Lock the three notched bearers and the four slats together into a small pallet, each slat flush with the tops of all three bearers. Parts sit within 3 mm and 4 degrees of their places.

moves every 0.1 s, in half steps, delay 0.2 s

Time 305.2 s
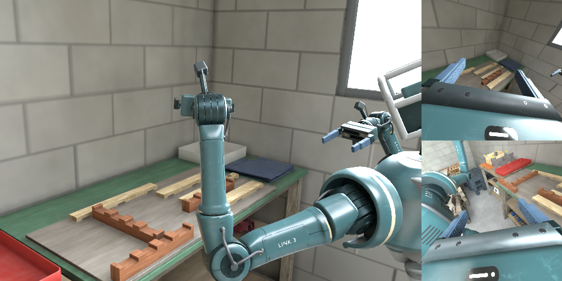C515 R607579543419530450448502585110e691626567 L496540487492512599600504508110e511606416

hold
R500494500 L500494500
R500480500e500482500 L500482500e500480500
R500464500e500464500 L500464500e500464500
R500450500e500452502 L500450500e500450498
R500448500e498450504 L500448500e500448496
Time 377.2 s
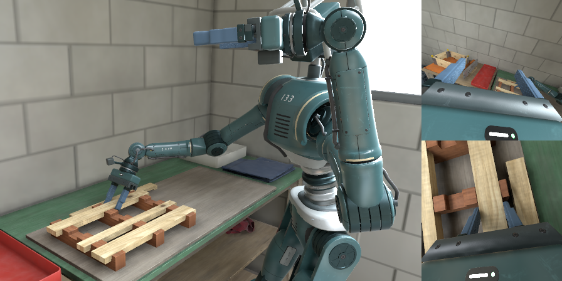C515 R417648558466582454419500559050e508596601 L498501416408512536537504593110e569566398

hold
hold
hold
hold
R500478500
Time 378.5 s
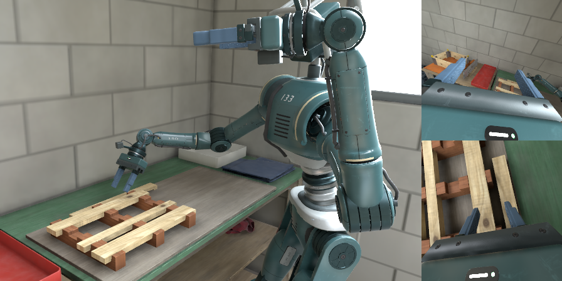C515 R421637577464580452419499559056e514597616 L498501416408512536537504593110e569566398

R519510593496500502500
R512518569496500502500
R508522540
R503516518
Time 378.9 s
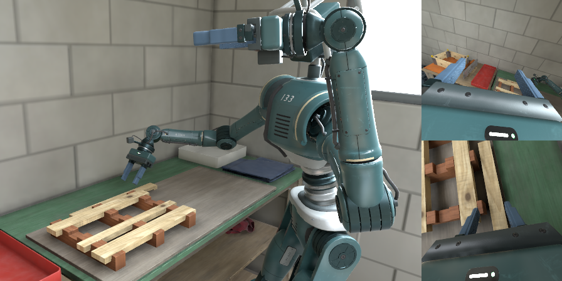C515 R425639598462578449419499559056e520597626 L498501416408512536537504593110e569566398

hold
R500500500
hold
R500504500
R500518500
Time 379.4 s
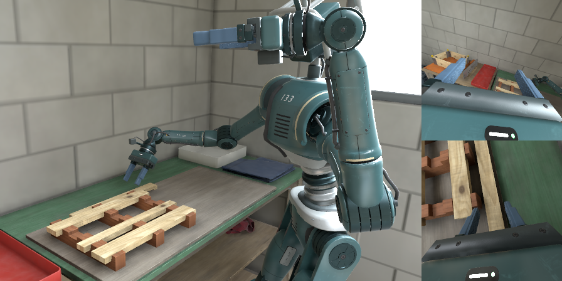C515 R426641602462577449419500559056e521597627 L498501416408512536537504593110e569566398

R502532498
R502546496
R502550498
R500546498
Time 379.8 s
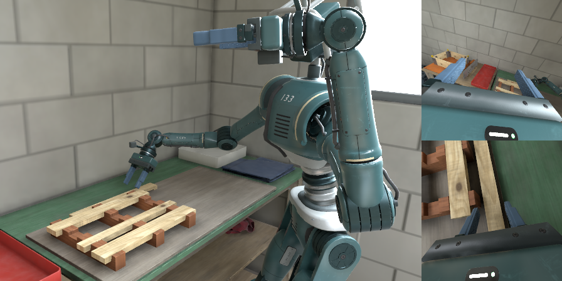C515 R426646602462577449419499559056e521597626 L498501416408513536537504593110e569566398

R500534500
R500518498
R500506500
hold
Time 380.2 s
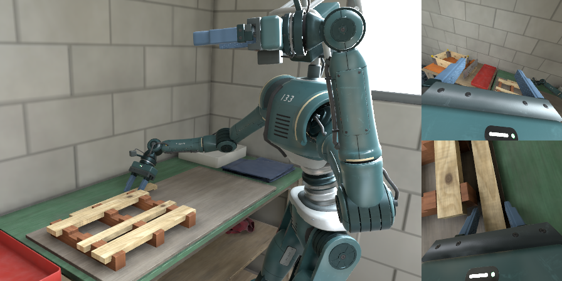C515 R426654601462577449419500559056e520599623 L498501416408513536537504593110e569566398

R500500500500500498472
R500500500
R500500500500500500500
hold
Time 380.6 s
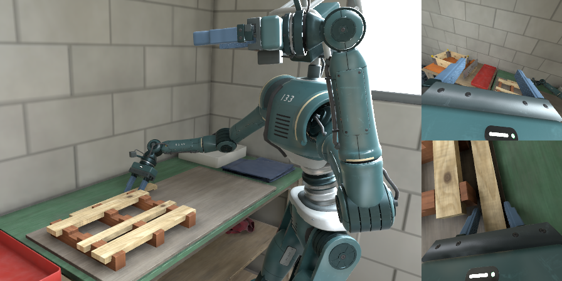C515 R426655601463577449419500559049e520599623 L498501416408513536537504593110e569566398

hold
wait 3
R500480500
R500456500
R500426494
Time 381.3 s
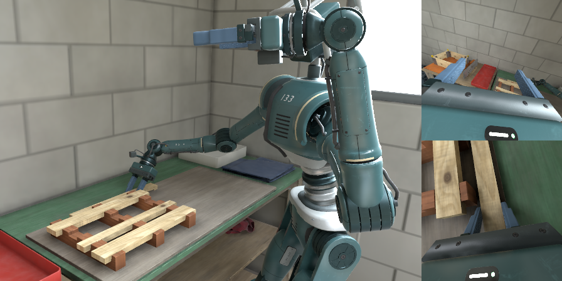C515 R426655601463577449419500559042e520599623 L498501416408513536537504593110e569566398

R505416480e511494521
R513432447e516506507
R521462415e516518495
R526486393e515526485
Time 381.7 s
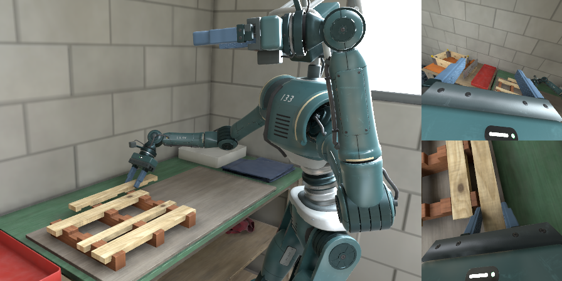C515 R426642600463577449419500559042e522597627 L498501416408513536537504593110e569566398

R526496389e509526476
R526498387e506526470
R526500389e502524466
R526502397e500522464
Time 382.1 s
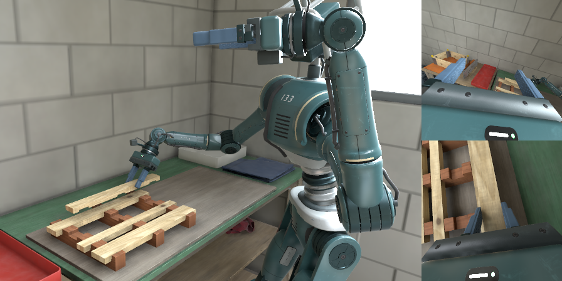C515 R431637583462578449419500559042e525602625 L498501416408513536537504593110e569566398

R523506411
R515516437
R508524462
R503518484
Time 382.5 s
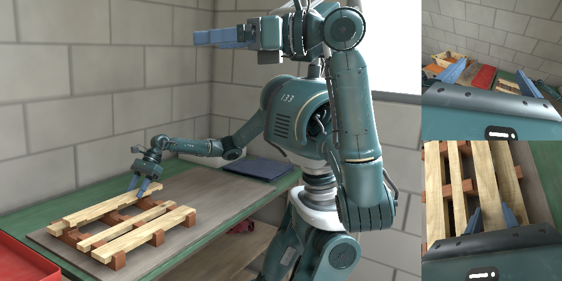C515 R437638559463577449419500559042e525606617 L498501416408513536537504593110e569566398

hold
hold
hold
R502504498
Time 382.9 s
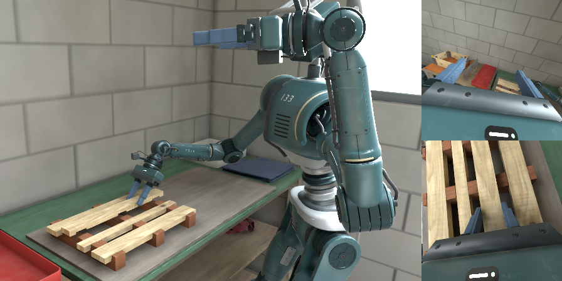C515 R438641554463577449419500559042e525608615 L498501416408513536537504593110e569566398

R502510496
R502516496
R500518500
R500518500
R500518500
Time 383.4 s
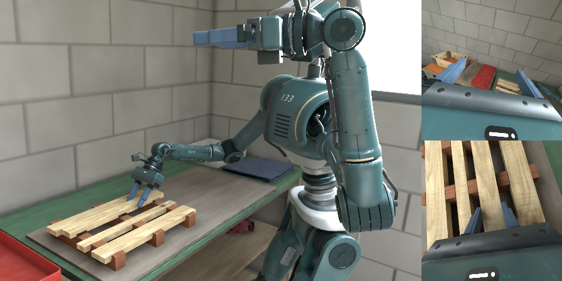C515 R438643553463577449419500559042e526608614 L498501416408513536537504593110e569566398

R500518500
R500518500
hold
hold
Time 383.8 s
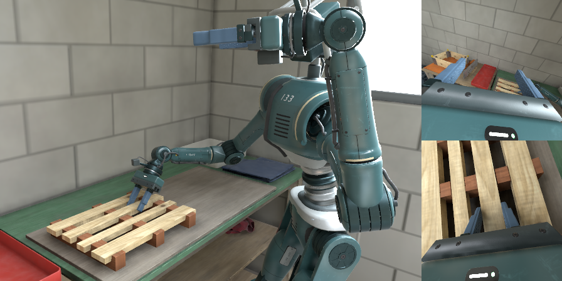C515 R438647553463577449419500559042e526609614 L498501416408513536537504593110e569566398

hold
R502502500500500500514
R502500500
hold
hold
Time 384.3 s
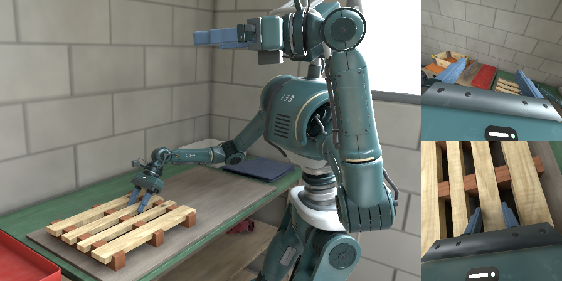C515 R438648553462577448419500559042e526609614 L498501416408512536537504593110e569566398

hold
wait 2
R500480502
R500456502
R505432510
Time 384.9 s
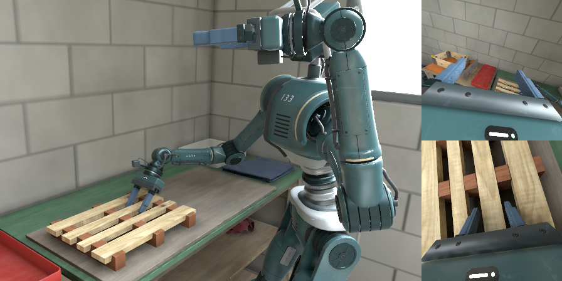C515 R438648553462577448419500559056e526609614 L498501416408513536537504593110e569566398

R515420519e499486526
R526410533e506484538
R534410544e509480547
R533416548e511478549
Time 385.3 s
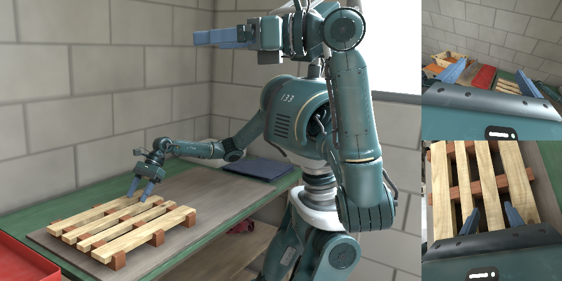C515 R440636555462577449419500559056e526607618 L498501416408513536537504593110e569566398

R532426542e510478541
R524444531
R517462523
R509480513
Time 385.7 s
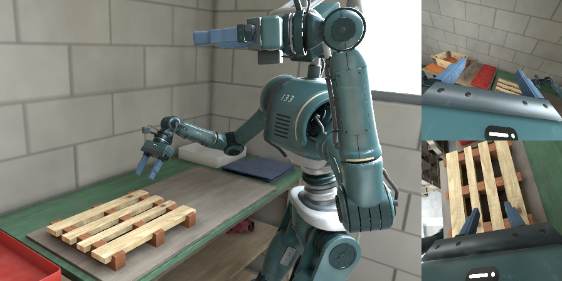C515 R446618564462577449419500559056e528602627 L498501416408512536537504593110e569566398

hold
hold
hold
hold
